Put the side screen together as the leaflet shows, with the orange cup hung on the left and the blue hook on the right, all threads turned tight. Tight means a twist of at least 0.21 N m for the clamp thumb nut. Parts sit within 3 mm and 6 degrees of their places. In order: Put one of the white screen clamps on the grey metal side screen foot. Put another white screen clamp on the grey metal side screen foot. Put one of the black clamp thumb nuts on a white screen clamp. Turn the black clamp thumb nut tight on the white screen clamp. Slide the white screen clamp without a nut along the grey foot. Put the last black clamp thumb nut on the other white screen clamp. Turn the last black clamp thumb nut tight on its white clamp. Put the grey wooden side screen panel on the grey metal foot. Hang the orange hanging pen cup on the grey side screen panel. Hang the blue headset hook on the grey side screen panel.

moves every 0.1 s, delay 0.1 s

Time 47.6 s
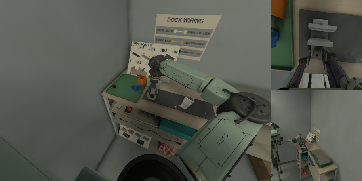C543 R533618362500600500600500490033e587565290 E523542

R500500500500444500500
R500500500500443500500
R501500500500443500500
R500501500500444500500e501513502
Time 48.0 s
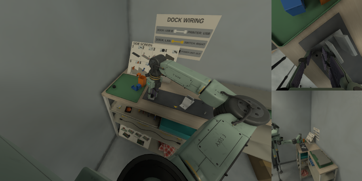C543 R533618362500600500574500567033e587569290 E523542

R500500500501443500500
R500500500501443500500
R500500500500442500500
R500500500500442500500e499494500
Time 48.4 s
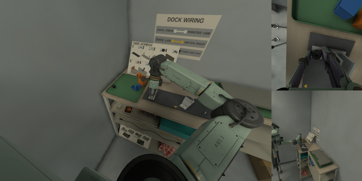C542 R533618362500600501501499600033e587573291 E523542

R500500500500443500500
R500500500500444500500
R500501500500444500500
R500500500500456500500
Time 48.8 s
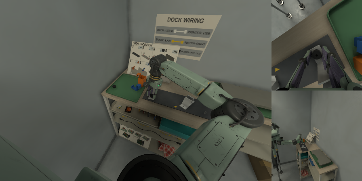C542 R533618362499600500427499569033e587573291 E523542

R500500500500478500500
R500500500
hold
R500500500500501500488
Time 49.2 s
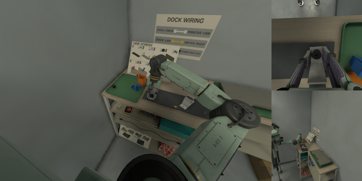C543 R533618362499600500410499544033e587574291 E523542

R500500500500515500500
R500500500500537500500
R500500500500552500500
R499499500500557500500
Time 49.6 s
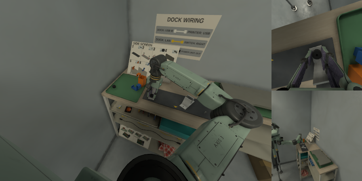C542 R533618362500600500438500579026e587572291 E523542

R499499500500557500500
R499499501500558500493
R499499501500558500504
R499499501500558500500
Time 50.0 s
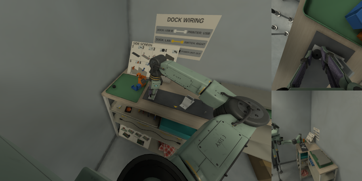C542 R533618362500600500516500599025e587567290 E523542

R499499501500558500500
R499499501500558500500
R499499501500559500500
R499499502500558500500
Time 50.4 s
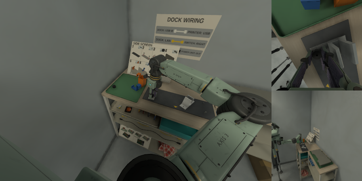C542 R533618362500600500589500545025e586562289 E523542

R500499502500557500500
R500499501500557500500
R500499501501558499500
R500499501500558499500
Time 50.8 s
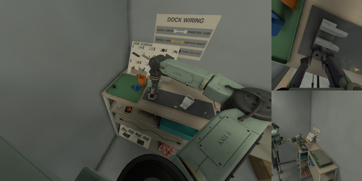C543 R533619362500600500597500474025e585556288 E523542

R500499501500557500500e496488499
R500499501500557500500e500500500
R501499501500558499500e501502500
R501499500500557499500e499498500
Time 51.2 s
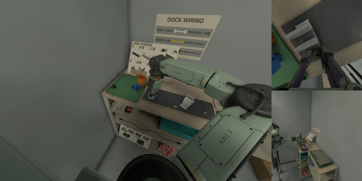C543 R533619362500600500545500411025e584554288 E523542

R500499500500556500500e501502500
R500499500500557500500
R500499500500529500500
R500499500500483500510e501507502
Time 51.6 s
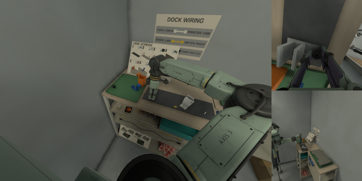C543 R533619362500600500483500401025e584554288 E523542

R500499500500453500508
R500499499500443500500
R500500499500443499500
R500501500500443500500
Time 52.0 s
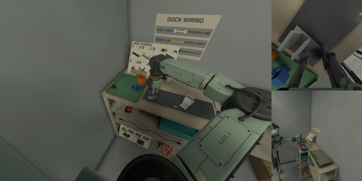C542 R533618362500600500559500419033e586559289 E523542

R500500500500443500500
R500500501500442500500
R500500500500443500500e502514503
R500500500500444500500
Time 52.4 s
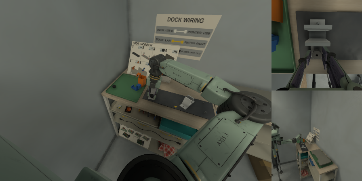C542 R533618362500600500598500480033e586564290 E523542

R500501500500443500500
R500500500500443500500
R500500500500442500500
R500500500500443500500
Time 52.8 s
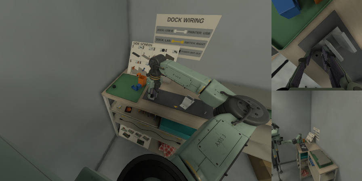C543 R533618362500600500581500559033e587569291 E523542

R500500500500443500500
R500500500500443500500
R500500500500443500500
R500501500500442500500e501498498
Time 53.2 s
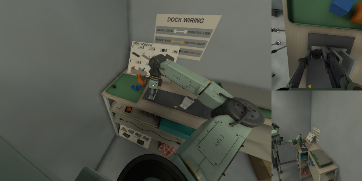C543 R533618362500600500501500600033e587572291 E523542

R500500500500443500500
R500500500500443500500
R500500500500443501500
R500500500500444500488
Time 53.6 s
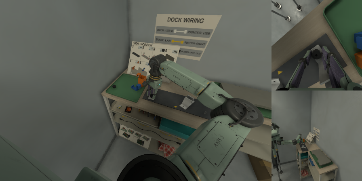C543 R533618362500600500434500575033e587573291 E523542

R500500500500471500500
R500500500500516500500
R500500500500547500500
R500500500500555500500
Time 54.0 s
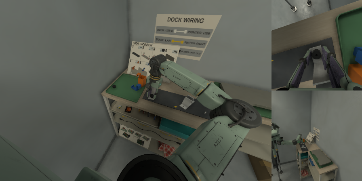C542 R533618362500600500447500585033e587572291 E523542

R500500500500557500500
R500500500500558500500
R500500500500558500500
R500499500500557500493
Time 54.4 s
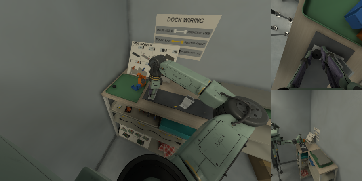C542 R533618362500600500517500599025e587568290 E523542

R500499500500557500500
R499499501500557500500
R499499501500558500500
R499499501500557500500
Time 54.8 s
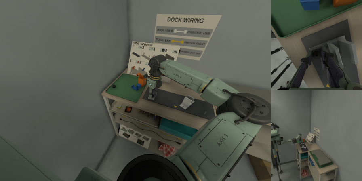C542 R533618362500600500584500554025e586563289 E523542

R500499501500557500500
R500499501500557500500
R500499501500557500500
R500499501500557500500
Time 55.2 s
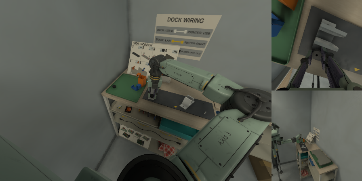C542 R533618362500600500597500474025e585557288 E523542

R500499501500557500500
R500499501500557500500e497492500
R500499501500558500500e500502502
R500499501500557500500
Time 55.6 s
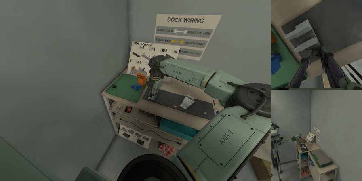C543 R533619362500600500546500411025e584554288 E523542

R500499501499558500500e499500501
R500499501499557500500e500504502
R500499500500543500500
R500499500500520500500
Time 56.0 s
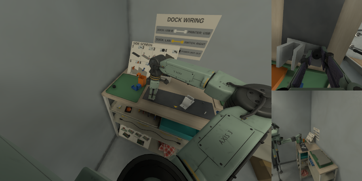C543 R533619362500600500469500405025e584554288 E523542

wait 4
R500498500
hold
hold
R500498500500477500510
R500498500500454500508
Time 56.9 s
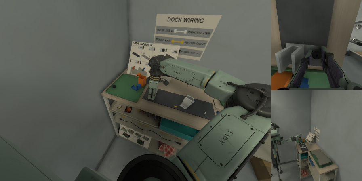C543 R533619362500600500479500402026e585554288 E523542

R500498500500444500500e504516503
R500500500500443500500
R500501500500442500500
R499500500500443500500
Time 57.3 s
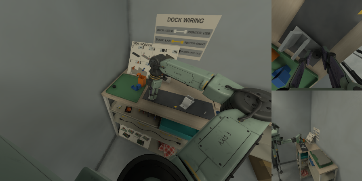C543 R533618362500600500549500413033e586560289 E523542

R499500500500443500500
R500501500500443500500
R500501500500443500500
R501500500500444500500
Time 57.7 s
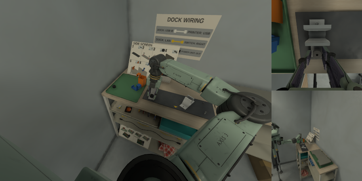C543 R533618362500600500599500488033e587565290 E523542

R500500500500443500500e502514502
R500500500501442500500
R500500500501444500500
R500500500500442500500
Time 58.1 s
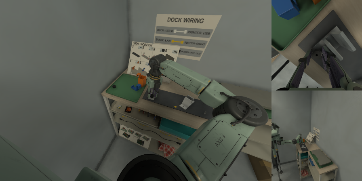C543 R533618362500600501582500557033e587570290 E523542

R500500500500443500500
R500501500500443500500
R500500500500444500500e500496499
R500500500500443500500
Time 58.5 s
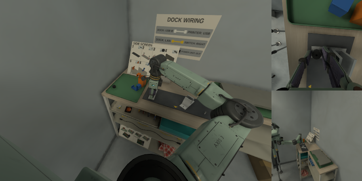C543 R533618362500600500514500599033e587572291 E523542

R500499500500442500500
R500500500500443500500
R500500500500442500500
R500500500501450500488e500489497
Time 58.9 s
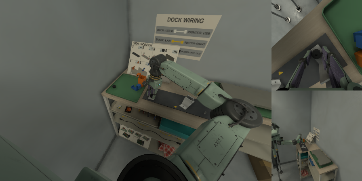C543 R533618362500600500436500577033e587573291 E523542

R500500500501488500500
R500499499500531500500
R499500500499553500500
R499500501500557500500
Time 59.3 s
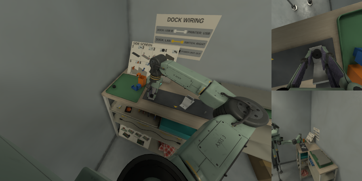C542 R533618362500600500436500577026e587567290 E523542

R499500501500558500500
R499500501500558500493
R499500501500558500500
R499500501501558500500
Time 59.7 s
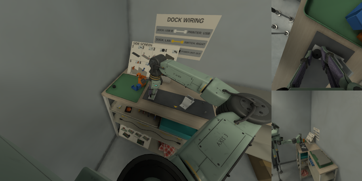C542 R533618362500600500514500599026e586562289 E523542

R499500501501557500500
R499500501500557500500
R500500501500558500500
R500499501500556500500
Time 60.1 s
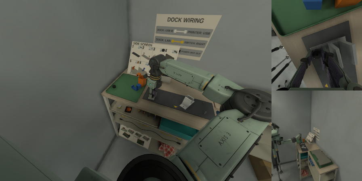C542 R533618362500600500582500557025e585557288 E523542

R500499501500544500500
R500499501500529500500
R500499501500521500500e500499500
R500499501500519500500e502507502
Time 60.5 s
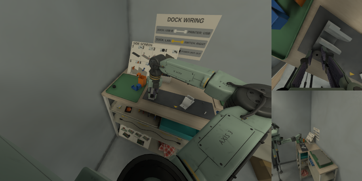C542 R533618362500600500600500504025e584554288 E523542

R500499501500519500500
R500499501501521499500
R500499501501534499500
R500499501500548500500e499499500
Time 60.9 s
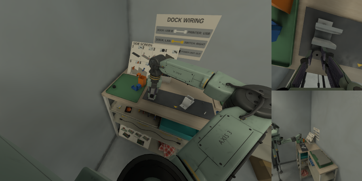C542 R533618362500600500596500473025e584553288 E523542

R501499501500556500500e501504501
R501499500500558500500
R500499500500557500500e500500500
R500499500500555499500e500503501
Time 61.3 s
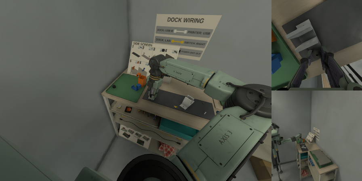C543 R533618362500600500547500412025e584554288 E523542

R500499500500541500500
R500499500500528500500
R500499500500520500500
R500499500500519500500
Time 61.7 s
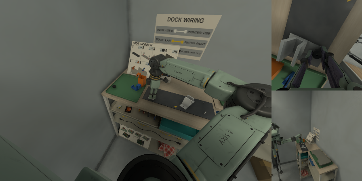C543 R533618362500600500495500400025e584553287 E523542

R500499500499519500500
R500499500499514500500
R500499500500488500500
R500499499500460500510
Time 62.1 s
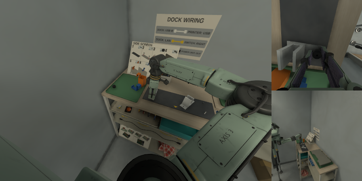C543 R533618362500600500474500403025e583551287 E523542

R500499500500445500507
R500499500500443500500
R500500500500442500500
R500501500500444500500
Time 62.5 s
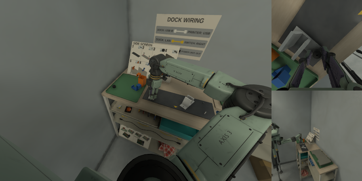C542 R533618362500600500549500413036e585557289 E523542

R500501500500442500500e504517503
R500500499500442500500
R500500500500443500500
R500500500500444500500
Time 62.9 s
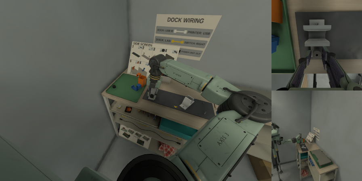C543 R533618362500600500598500478033e586564290 E523542

R500500500500443500500
R500500500500442500500
R500500500500443500500
R500500500500443500500
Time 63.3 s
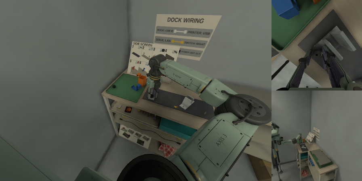C542 R533618362501600500582500557033e587568290 E523542

R500501500500443500500
R500501500500442500500
R500500500500443500500e500512503
R500499500500443501500
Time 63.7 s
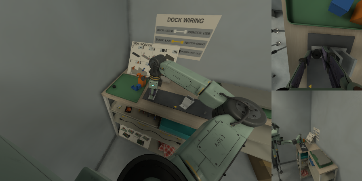C543 R533618362500600500514500599033e587572291 E523542

R500500500500442500500e500496499
R500500500500442500500
R500500500500444500500
R500500500500447500500
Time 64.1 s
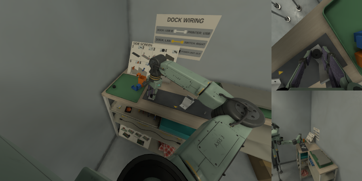C542 R533618362500600500436500577033e587572291 E523542

R500500500500465500500
hold
hold
hold
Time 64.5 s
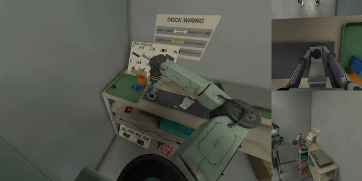C543 R533618362500600500410500545033e587573291 E523542

hold
hold
R500501500
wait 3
R500500500500523500488
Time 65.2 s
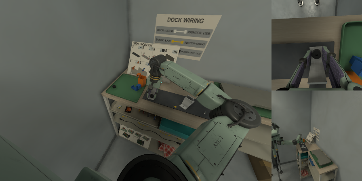C542 R533618362500600500411500545033e587573291 E523542

R500500500500546500500
R500500500500556500500
R500500500500557500500
R499500500500557500500
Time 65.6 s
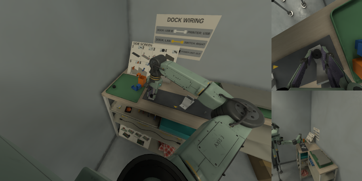C542 R533619362500600500463500593026e587570290 E523542

R499500501500557500500
R499500501500558500492
R499500501500558500500
R499499501500558500500
